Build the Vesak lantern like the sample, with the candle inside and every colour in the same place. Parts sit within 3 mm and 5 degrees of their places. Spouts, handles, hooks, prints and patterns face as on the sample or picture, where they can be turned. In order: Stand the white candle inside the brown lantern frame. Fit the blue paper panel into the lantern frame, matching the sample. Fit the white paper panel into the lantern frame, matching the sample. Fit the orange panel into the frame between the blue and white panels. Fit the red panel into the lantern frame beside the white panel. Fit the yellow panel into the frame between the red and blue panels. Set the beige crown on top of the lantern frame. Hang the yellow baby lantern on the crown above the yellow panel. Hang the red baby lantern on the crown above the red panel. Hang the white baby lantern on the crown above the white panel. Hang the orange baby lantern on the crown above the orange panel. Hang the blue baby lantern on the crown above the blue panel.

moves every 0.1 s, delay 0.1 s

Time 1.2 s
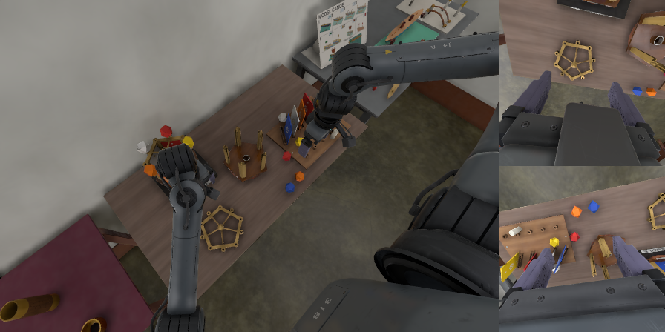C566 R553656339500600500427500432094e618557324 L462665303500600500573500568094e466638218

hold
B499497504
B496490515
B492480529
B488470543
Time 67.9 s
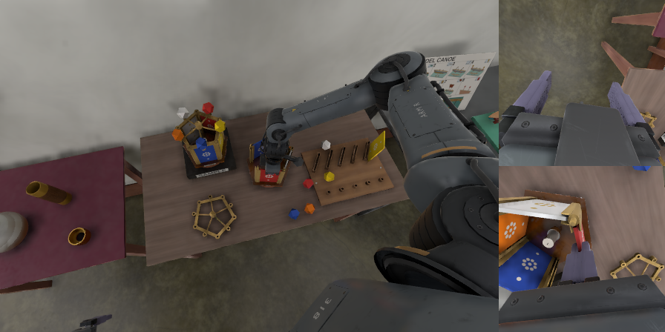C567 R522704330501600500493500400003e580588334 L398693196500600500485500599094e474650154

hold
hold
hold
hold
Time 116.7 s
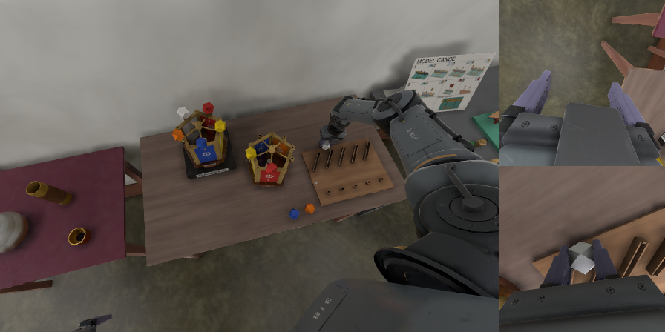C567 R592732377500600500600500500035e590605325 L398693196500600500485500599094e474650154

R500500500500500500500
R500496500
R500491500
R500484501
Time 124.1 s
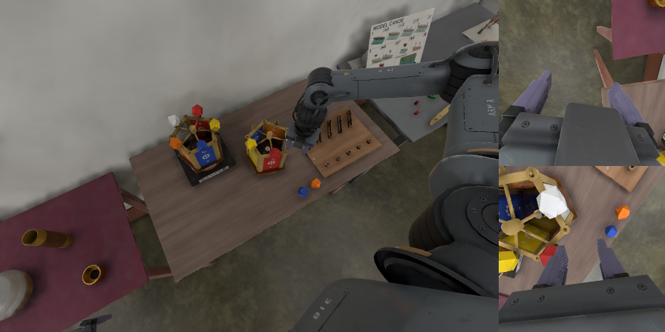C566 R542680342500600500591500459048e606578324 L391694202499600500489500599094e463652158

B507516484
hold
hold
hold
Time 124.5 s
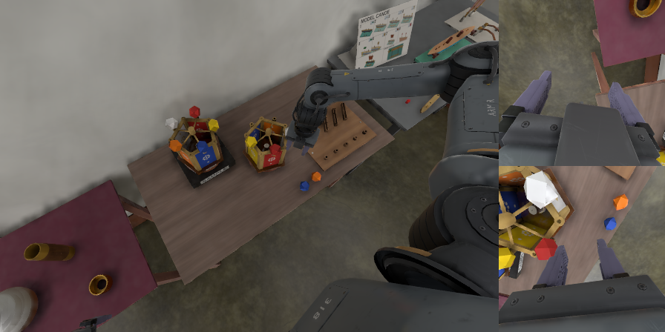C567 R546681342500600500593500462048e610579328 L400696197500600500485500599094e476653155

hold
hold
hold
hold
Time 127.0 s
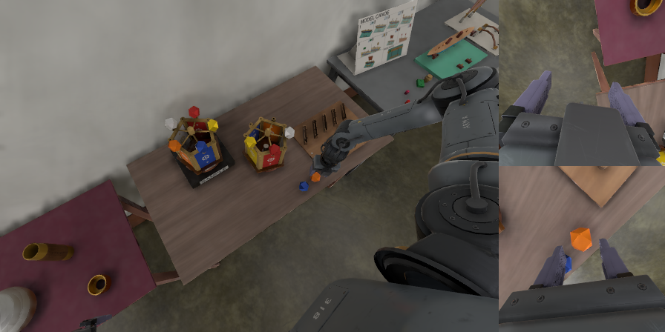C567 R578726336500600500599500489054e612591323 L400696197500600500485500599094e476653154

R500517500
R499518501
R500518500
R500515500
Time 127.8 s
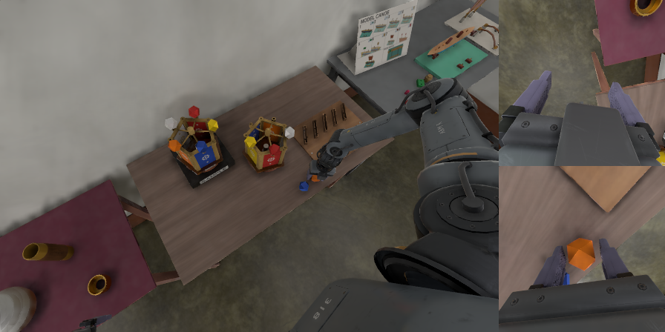C567 R578738336500600500599500489054e606599324 L400696197500600500485500599094e475653154

R500500500500500500480
hold
hold
hold
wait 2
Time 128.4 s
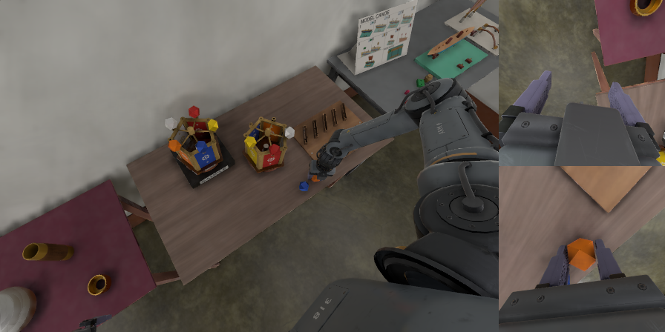C567 R578738336500600500599500489035e606599324 L400696197500600500485500599094e475653154

R500499500500500500497
R500494500
R500488500
R500480500500500500496
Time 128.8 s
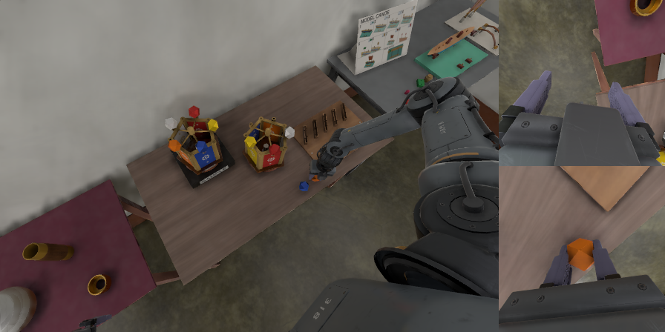C567 R578735336500600500599500489035e607597324 L400696197500600500485500599094e476653154

R501475500500500500508
R501479500
R500486500
R499493500
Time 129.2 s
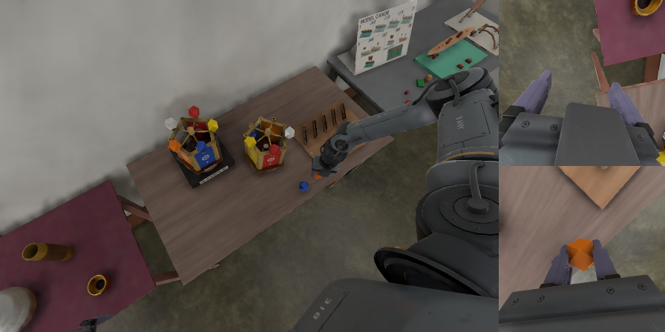C567 R578726336500600500599500489035e612591323 L400696197500600500485500599094e475653154

hold
hold
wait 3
R500493500
R500484500
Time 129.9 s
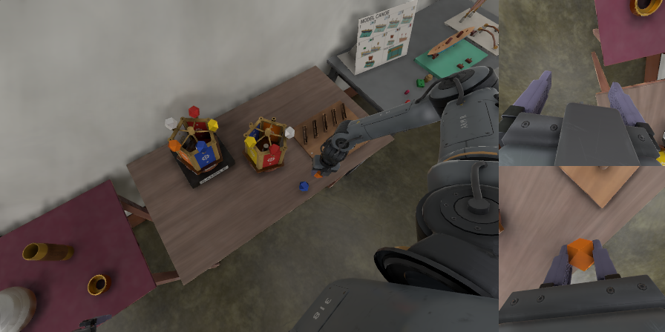C567 R578725336500600500599500489035e613589323 L400696197500600500485500599094e475653154

R499471502
R497459504
R493452508500501500500
R490451511
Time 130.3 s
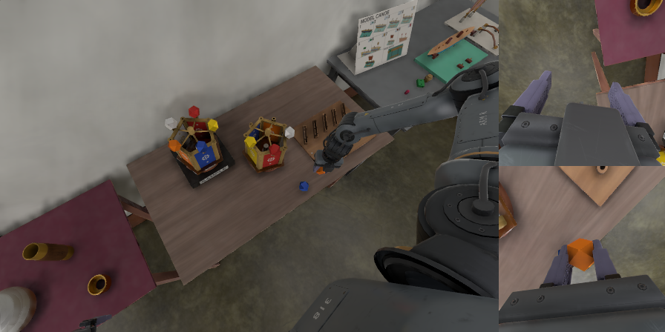C567 R577711337500600500599500489035e621580320 L400696197500600500485500599094e476653154

R485452515499502500500
R481455520499503500500
R476460525500504500500
R472465529500504500500
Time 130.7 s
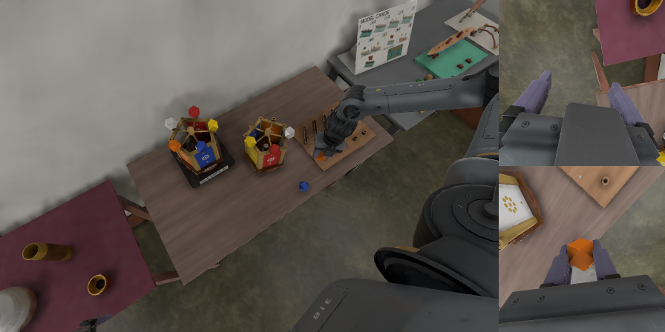C567 R570690345500600500599500485035e623576319 L400696197500600500485500599094e475653154

R469472533500504500500
R467477536500505500500e472502520
R465482537500505499500e465503522
R464484538500505499500
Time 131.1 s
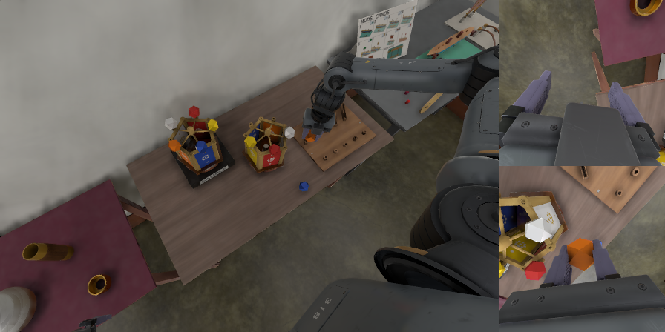C567 R556678359499600500598501478035e611577327 L400696197500600500485500599094e476653154

R464488537500505500500
R464490538500505500500
R464497538500505500500
R465506537501505500500
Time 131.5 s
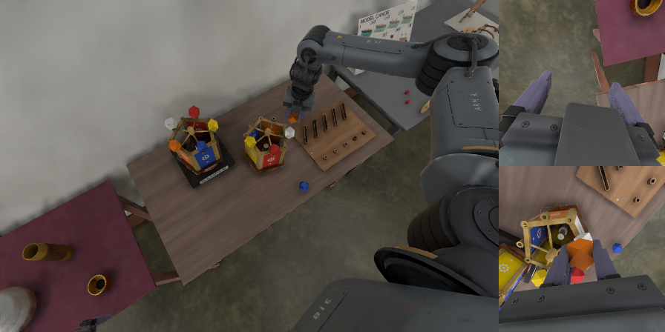C567 R540673376500600499596500471035e591580335 L400696197500600500485500599094e475653154

R472520529501505500500
R482531520
R492529511501501500500
R498521504
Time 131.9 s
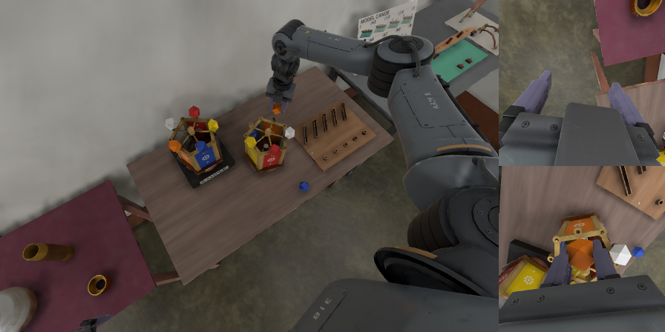C567 R529682387500600499594500466035e574586337 L400696197499600500485500599094e476653154

R501510501
R501504500
hold
hold
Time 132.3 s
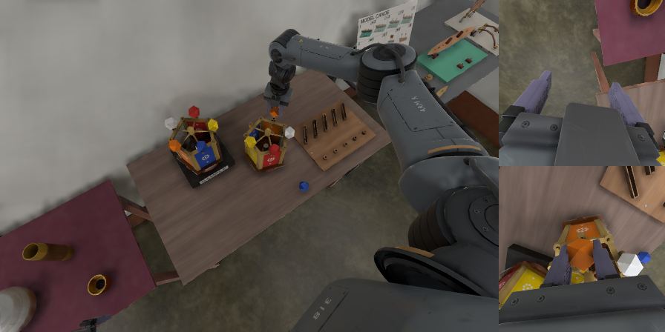C567 R529686388500600500594500466035e573587337 L400696197500600500485500599094e475653154

R500503500
R500506500
R500507500
R500507500
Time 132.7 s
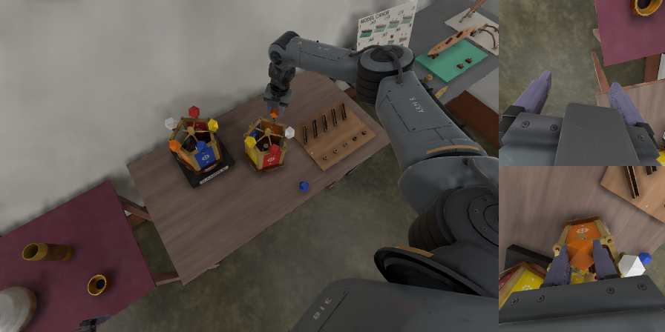C567 R529688388500600500594500466035e572588336 L400696197500600500485500599094e475653154

R500507500
R500507500
R500506500
R500506500
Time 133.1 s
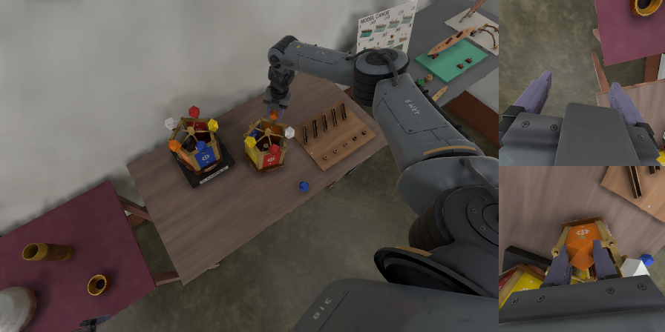C567 R529691388500600500594500466035e571590336 L400696197500600500485500599094e475653154

R500506500
R500506500
hold
hold
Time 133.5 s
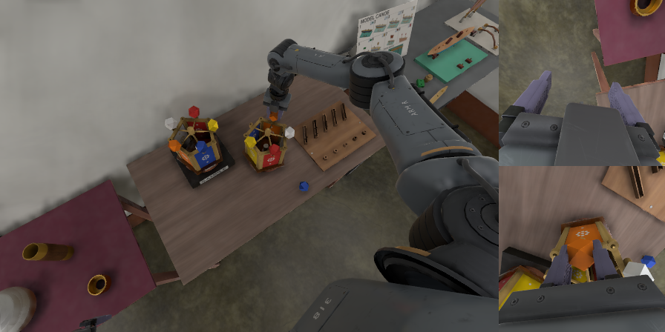C567 R529693388500600500594500466035e570591336 L400696197500600500485500599094e475653154

hold
hold
hold
R501501501
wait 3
R500501500500500500519
hold
hold
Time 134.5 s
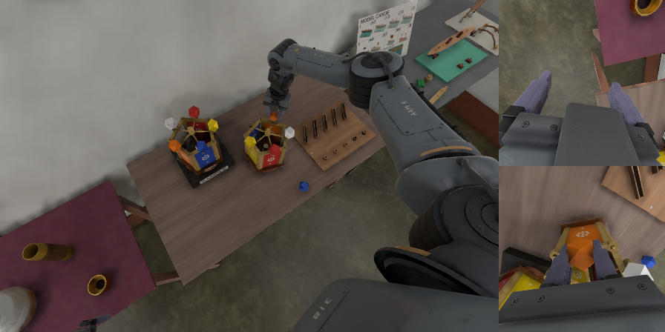C567 R529693388500600500594500466035e570591336 L400696197500600500485500599094e476653154

hold
hold
hold
R500496500
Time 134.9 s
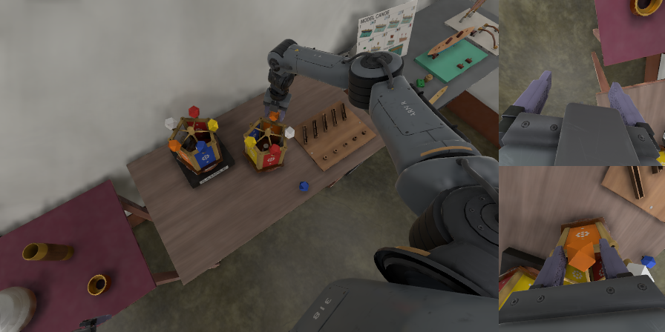C567 R529694388500600500594500466054e570591336 L400696197500600500485500599094e475653154

R500491500
R500480500
R500468498
R505463491
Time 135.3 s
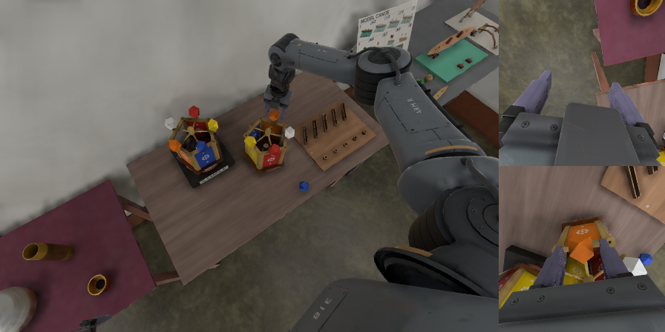C567 R529685388500600500594500466054e574587337 L400696197500600500485500599094e475653154

R513468477500499500500e538479500
R520479465499498500500
R523493458499497500500
R524503456499497500500
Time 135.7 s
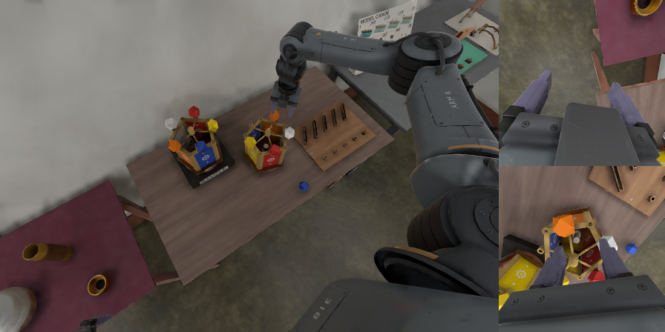C567 R537676374500600500595500468054e593581334 L400696197500600500485500599094e476653154

R524509455500497500500
R524511456500497500500
R523513456499498500500
R523515457499498500500
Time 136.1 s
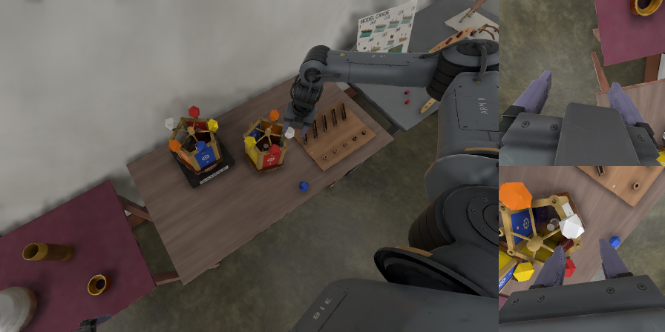C567 R547680355500600501596500472054e608580328 L400696197500600500485500599094e476653155

R523518458499497500500
R522522460500497500500
R520527463500498500500
R518532467500498500500
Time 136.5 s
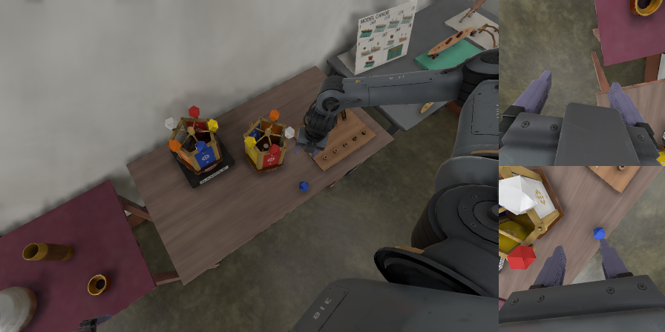C567 R557690337500600500597500475054e617579323 L400696197500600500485500599094e475653154

R516538471500498500500
R513542477
R509545483500499500500
R506545488e485519506
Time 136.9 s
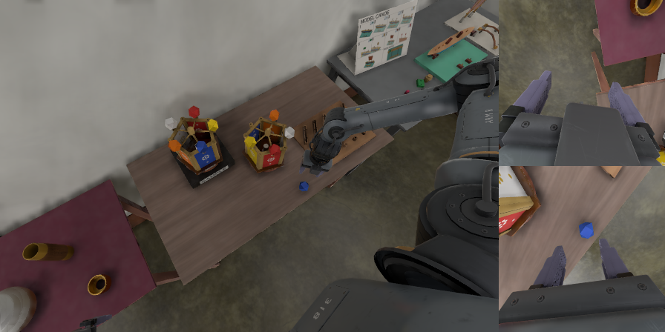C567 R563708327500600500597500478054e615585323 L400696197500600500485500599094e476653154

R504544492e482521506
R502535497e485518504
R502524498
R500513500
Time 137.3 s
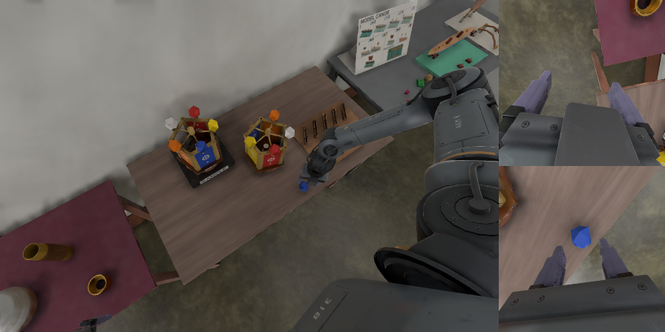C567 R564724325500600500598500478054e609593325 L400696197500600500485500599094e476653154

hold
hold
hold
hold
hold
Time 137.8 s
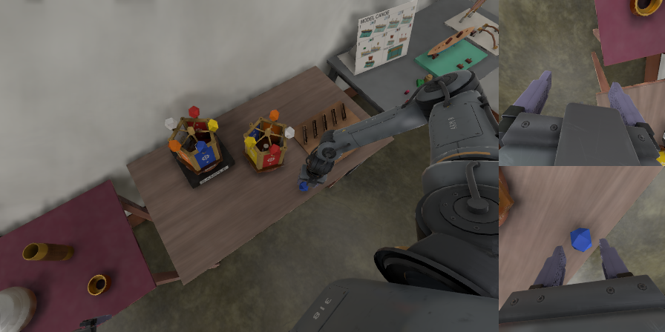C567 R564725324500600500598500478054e608594325 L400696197500600500485500599094e476653154

R500504500
R500510500500499501500
R500515500
R500517500
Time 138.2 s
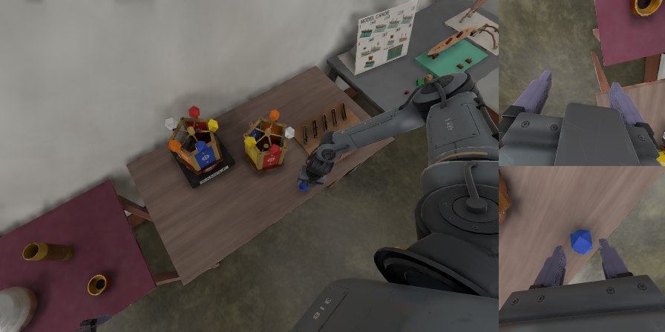C567 R564729325500600500598501479054e607596325 L400696197500600500485500599094e476653154

R499518500
R500518499
R500515500
R500511500
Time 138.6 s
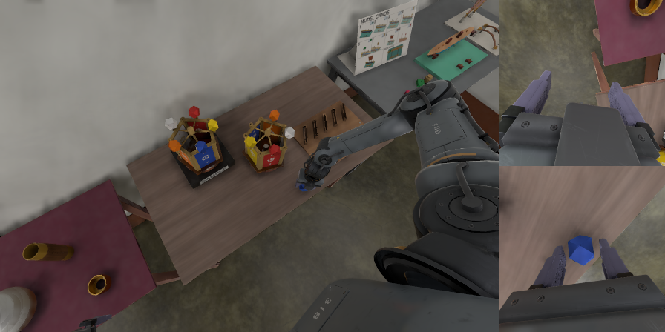C567 R564736324499600500598501479054e603601325 L400696197500600500485500599094e476653154

R500506500
hold
hold
R500499501500500500480
hold
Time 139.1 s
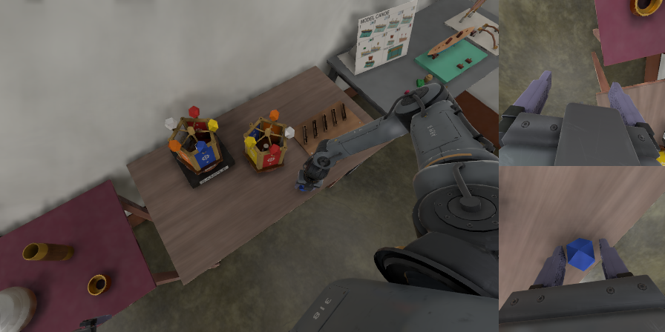C567 R564738324499600500598501479054e602602324 L400696197500600500485500599094e476653154

R500500500
hold
hold
hold
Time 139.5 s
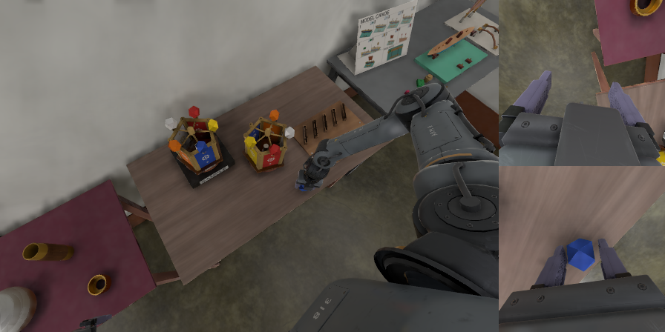C567 R564738325499600500598501479037e602602324 L400696197500600500485500599094e476653154

R500499500500500500497
R500495500
R500488500
R500480500500500500496
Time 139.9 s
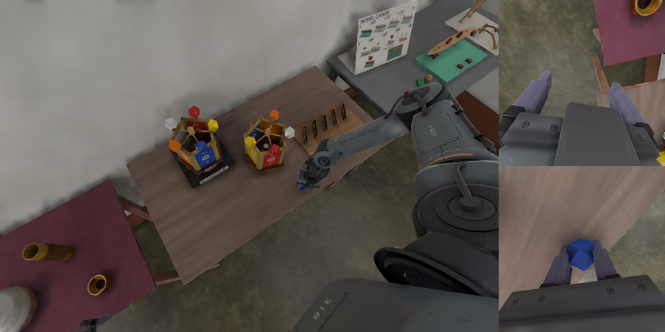C567 R564736324499600500598501479035e604601325 L400696197500600500485500599094e476653154

R500475501500500500508
R500479500
R500485500
hold
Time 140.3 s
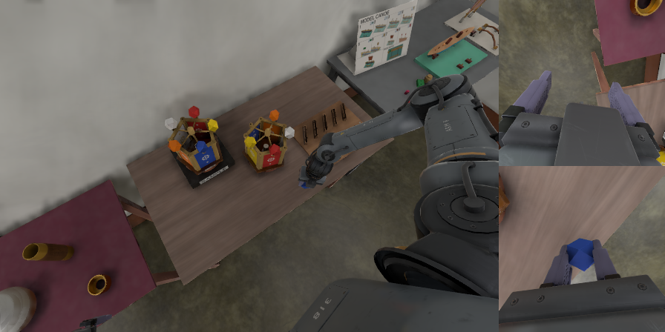C567 R564727325499600500598501479035e608595324 L400696197500600500485500599094e476653154

R500498500
hold
hold
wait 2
R500493500
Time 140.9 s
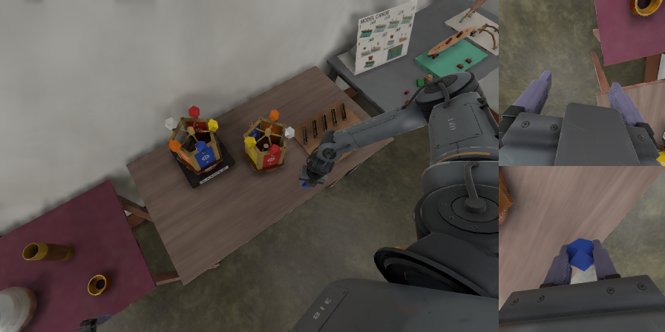C567 R564726325499600500598501479035e609595324 L400696197500600500485500599094e476653154

R500485500
R498472502
R496460504499501499500
R493453507499502499500
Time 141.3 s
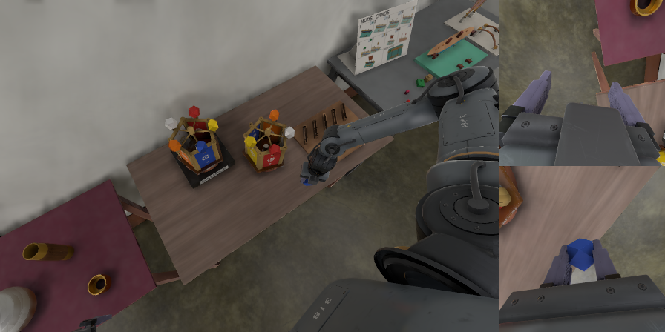C567 R563714325500600500598500478035e613588323 L400696197500600500485500599094e476653154

R490451510500502500500
R485453515500503500500
R480456519499505500500
R474461524499506500500
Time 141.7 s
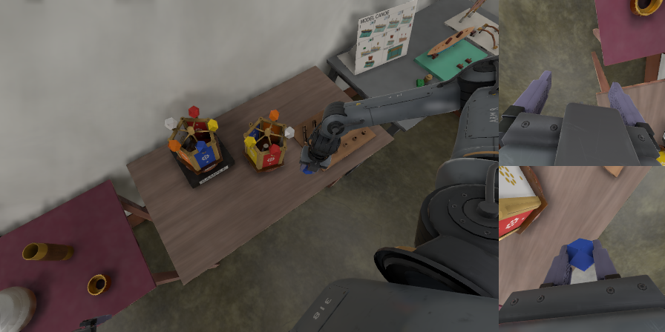C567 R557693331499600500596501473035e617581323 L400696197500600500485500599094e476653155

R471467528500506499500e481496513
R467474531500507499500
R465479534500508500500
R464483534500508500500
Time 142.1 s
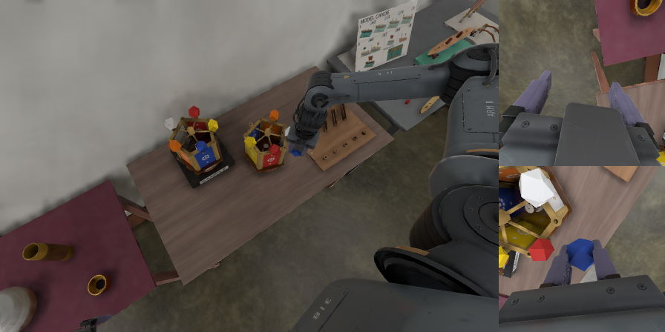C567 R543681345500600500593500463035e607580329 L400696197500600500485500599094e476653154

R463485535501508500500
R462487536501508500500
R463488536500508500500
R462490536500508500500
